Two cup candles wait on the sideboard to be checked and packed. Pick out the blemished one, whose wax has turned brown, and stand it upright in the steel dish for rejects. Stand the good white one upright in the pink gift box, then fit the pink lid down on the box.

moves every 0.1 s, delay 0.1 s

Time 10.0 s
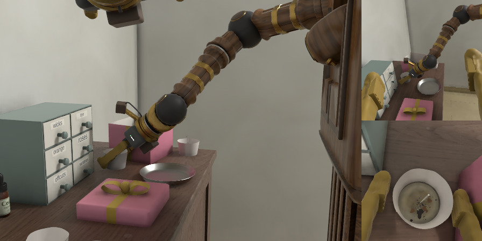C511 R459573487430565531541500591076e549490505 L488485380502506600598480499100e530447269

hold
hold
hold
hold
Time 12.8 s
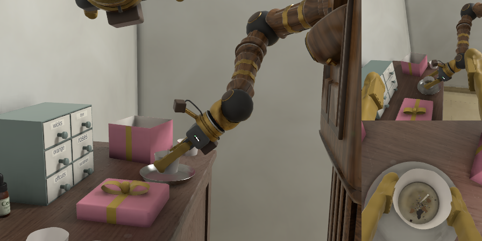C511 R492570468426565515520500598057e562490514 L488485380502506600598480499100e530447269

R502508500
R502504499500500500521
hold
hold
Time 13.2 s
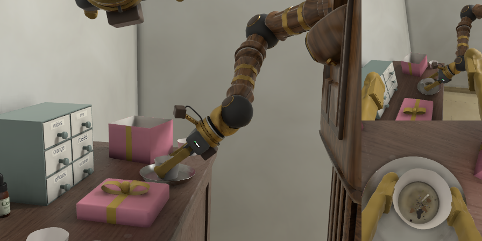C511 R492572468426565515520500598071e562491514 L488485380502506600598480499100e530447269

hold
hold
hold
R505494499
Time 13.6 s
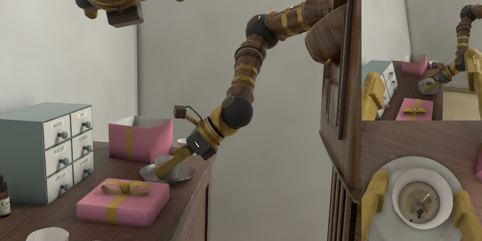C511 R492572468426565515520500598078e562491514 L488485380502506600598480499100e529447269

R509486499
R516473502500501499500
R523464508499502497508
R527461522498505494500
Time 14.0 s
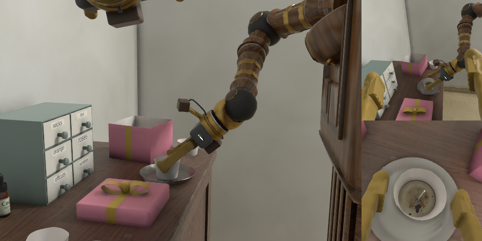C511 R496565468426566516520500598082e566487517 L488485380503506600598480499100e529447269

R529466537496507491500
R527475550495510488500
R525484558494512486500
R523490562494513485500
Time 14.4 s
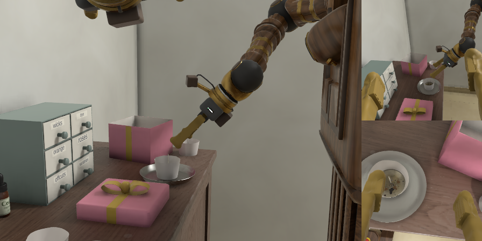C511 R504556483437575519530501595086e583477524 L488485380503506600598480499100e529447269

R522494563494513485500
R521496563494513485500
R519499561494512486500
R514503553494511487500
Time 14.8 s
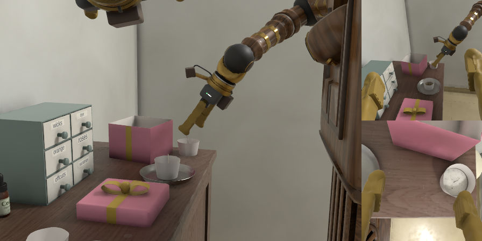C511 R510554501451585521542501591086e596475526 L488485380503506600598480499100e529447269

R510508543495509489500
R505510529497507492500
R502510516498504495500e473498499
R501507507
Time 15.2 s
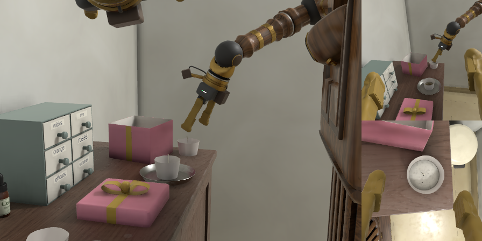C511 R512558515464591521551501586086e600474526 L488485380502506600598480499100e530447269

R501504502500501499500
hold
hold
hold
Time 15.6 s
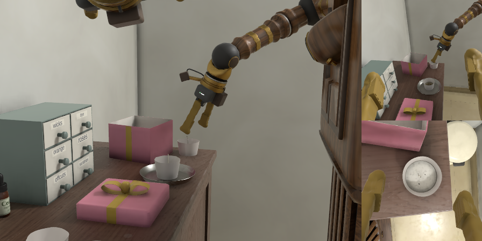C511 R512559515465591521552501586086e599475526 L488485380502506600598480499100e529447269

R501504501
R499510502
R496519504500500499500
R493526506
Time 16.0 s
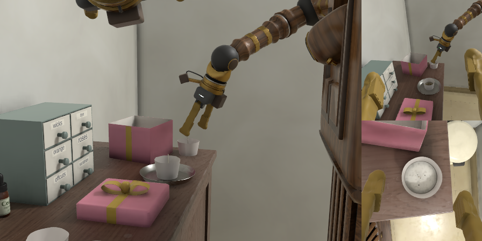C511 R511562516465591521552500585086e597475526 L488485380502506600598480499100e529447269

R492528507
R493526506501500500500
R495519504
R498513502
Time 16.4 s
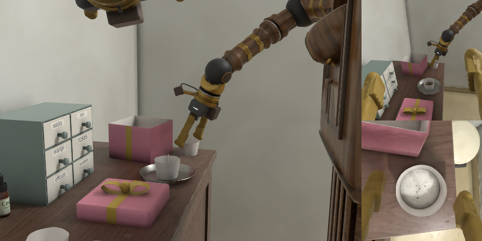C511 R508570518466592521552500585086e589476525 L488485380502506600598480499100e530447269

R499507501
R501503500
hold
R502500500500500500464
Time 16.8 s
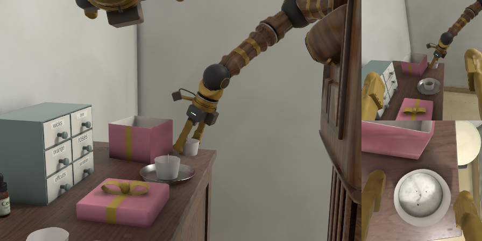C511 R507572518466591521552499585086e588476525 L488485380502506600598480499100e530447269

hold
hold
R503499500
hold
